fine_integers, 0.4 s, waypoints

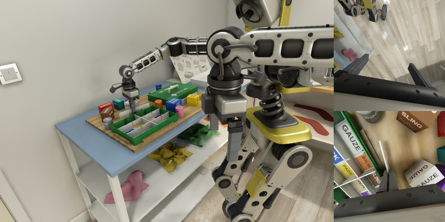R 572 -272 65, 0 -1 -100, 49 -87 1, 2. L 305 343 247, 0 0 -100, 0 100 0, 110. Base. Camera 447 716 519, -5 -90 -44, -99 10 -9
57219,-27228,6538,30317,8023,-7,204,30477,34308,24662,-15,31413,4,11000,0,0,0

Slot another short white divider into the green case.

57064,-25350,13064,30990,5092,-34,5,30489,34351,24669,-11,31410,8,11000,-6,4,2
